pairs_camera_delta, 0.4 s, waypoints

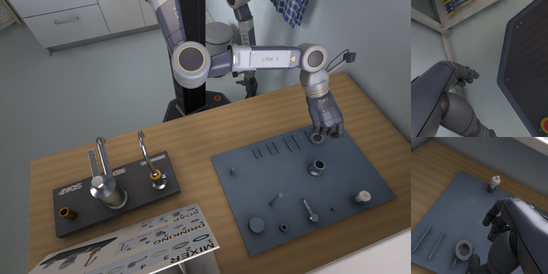R 370 -35 724, 27 39 88, 33 82 -47, 32, tips 16 14 108, 15 79 109, 6 44 74, -10 40 66, -21 39 59. L 218 -274 1395, -27 9 96, -50 -87 -6, 96, tips 15 12 123, 21 -106 124, 4 -106 125, -13 -107 122, -28 -104 102. Base. Camera 1505, 0 -50 -86

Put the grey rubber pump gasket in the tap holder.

R: position x=+1 y=+29 z=+47 rotation rx=+0.1 ry=+3.0 rz=+3.5 grip=+1 thumb thumb_x=+0 thumb_y=+0 thumb_z=+0 index index_x=+0 index_y=+0 index_z=+0 middle middle_x=+0 middle_y=+0 middle_z=+0 ring ring_x=+0 ring_y=+0 ring_z=+0 little little_x=+0 little_y=+0 little_z=+0 | L: position x=+0 y=+0 z=+0 | base forward=+0 left=+0 turn_left=+0.0
